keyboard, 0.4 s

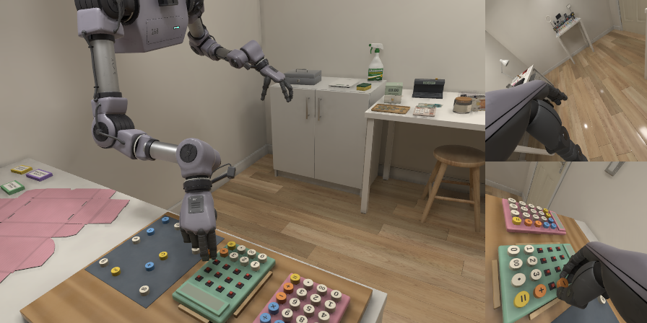R -113 511 631, 0 100 0, 7 0 -100, 14, tips 15 32 124, 22 61 126, 5 60 124, -12 42 56, -28 39 51. L 112 386 1453, 0 100 0, -92 0 40, 96, tips 15 12 123, 26 -105 124, 5 -106 125, -16 -106 122, -40 -102 103. Base. Camera 588, -3 42 91, 100 8 0

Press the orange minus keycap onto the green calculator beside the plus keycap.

R> d8 f10 w1 q1 x14
